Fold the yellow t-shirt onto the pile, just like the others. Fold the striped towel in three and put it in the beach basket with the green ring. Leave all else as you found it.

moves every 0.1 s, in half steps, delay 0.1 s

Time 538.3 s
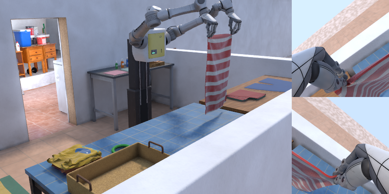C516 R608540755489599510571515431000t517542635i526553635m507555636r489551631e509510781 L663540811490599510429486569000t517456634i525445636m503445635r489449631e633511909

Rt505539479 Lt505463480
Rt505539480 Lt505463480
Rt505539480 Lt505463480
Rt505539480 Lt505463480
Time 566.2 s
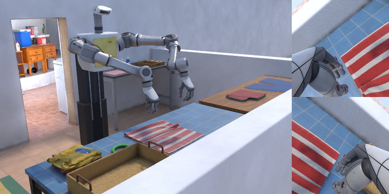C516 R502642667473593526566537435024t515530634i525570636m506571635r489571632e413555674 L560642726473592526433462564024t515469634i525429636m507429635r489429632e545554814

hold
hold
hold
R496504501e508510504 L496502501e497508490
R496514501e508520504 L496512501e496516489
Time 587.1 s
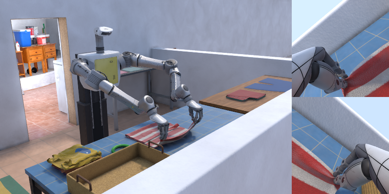C516 R523681649507599492571489431000t517542634i525554636m502552634r489549631e417594676 L580680707507599493428510569000t517459635i526446636m504448636r489449631e545603814

R471458526493500492500t505537481 L469462529494500494500t506459479
R468466529494500494500t505537481 L466470532494500494500t506459479e510490537
R463478535494500494500t505537481 L462478538494500494500t506459479e509492539
R460484538496500493500t505537481 L460482540494500494500t506459479
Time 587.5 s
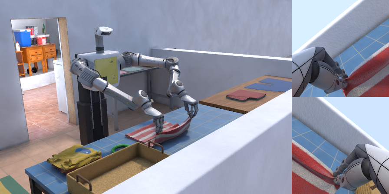C516 R517672655513598487571482431000t517542634i525554636m502552634r489549631e408590672 L573672713513598488429518568000t517459635i526446636m504448636r489449631e548600824

R460486538496500493500t505537481 L460484538494500494500t506459479
R457486537494500494500t505537481e471502488 L460486538494500496500t506459479
R459486536494500494500t505537481e474500492 L460486538494500496500t506459479
R460484538494500494500t505537481e476500491 L462486538494500494500t506459479
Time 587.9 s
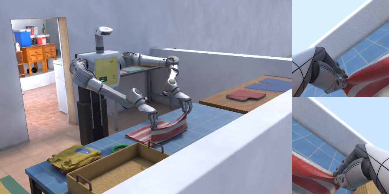C516 R507668663519597482569474432000t517542634i525554636m502552634r489549631e400590669 L564668722518597482430526567000t517459635i526446636m504448636r489449631e549600833

R459486536494500496500t505537481e479498494 L462486538494500494500t506459479
R459494536494500496500t505537481 L459494536494500494500t506459479
R461506536494500494500t505537481 L462506538494500494500t506459479
R462514538496500493500t505537481 L463514535494500494500t506459479
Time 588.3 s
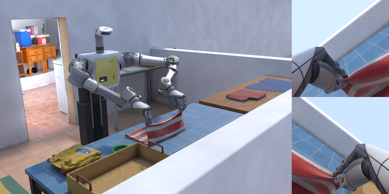C516 R499665671523595477568468434000t517542634i525554636m502552634r489549631e395590667 L556665730523595477432532565000t517459635i526446636m504448636r489449631e550601841

R463516535494500494500t505537481e489524497 L463516535494500494500t506459479e498518520
R462516533494500494500t505537481e491524499 L461516536496500493500t506459479e497518518
R461514536494500494500t505537481e489526499 L461514536496502493500t506459479e496524520
R461514536494500494500t505537481e489528499 L461514536494500494500t506459479e495530523
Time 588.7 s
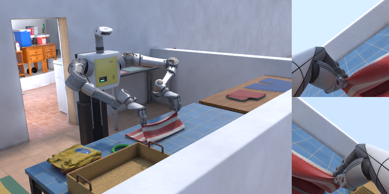C516 R493668677527592474566462435000t517542634i525554636m502552634r489549631e391595666 L550668736527592473433538564000t517459635i526446636m504448636r489449631e549606846

R461514536494500494500t505537481e492530501 L461514536494500494500t506459479e494530519
R466518532494500496500t505537481e494532502 L466518532494500496500t506459479e494524514
R473524526494500496500t505537481e499530503 L473522526496500495500t506459479
R476526523496500495500t505537481 L476524523496500495500t506459479
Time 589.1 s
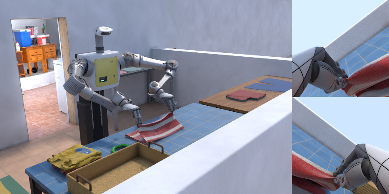C516 R484672686532590469564455438000t517542634i525554636m502552634r489549631e389601666 L541672744532589469435545562000t517459635i526446636m504447636r489449631e548612851

R476526523496500495500t505537481 L476526523494500496500t505459479
R476524523494500496500t505537481 L476526523494500496500t505459479
R476524523494500496500t505537481 L476524523496500495500t505459479
R476524523496500495500t505537481 L476524523496500495500t505459479
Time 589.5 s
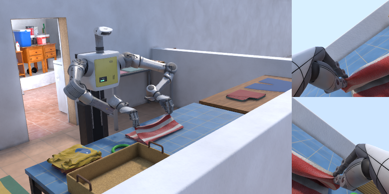C516 R479677690535587466562451439000t517542634i525554636m502552634r489549631e388609667 L536677749535587466437549560000t517459635i526446636m504447636r489449631e546618854

R476526523496500495500t505537481e502530508 L476524523494500496500t505459479
R479526519494500496500t505537481 L479524519494500496500t505460479
R486522515494500496500t505537481 L483524514496500495500t505460479e493520498
R487522513496500495500t505537481 L487524513496500495500t505460479
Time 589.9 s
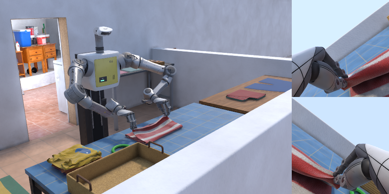C516 R475683694539584463561446441000t517543634i525554636m502552634r489549631e388615669 L532682753538584462439554558000t517459635i526446636m504447636r489449631e544625856

R487524511496500495500t505537481 L489522510496500495500t505460479
R485524511496500495500t505537481 L487522513496500495500t505460479
R487522513496500495500t505537481 L487522513496500495500t505460479
R490514509497500497500t505537481 L490514509497500497500t505460479
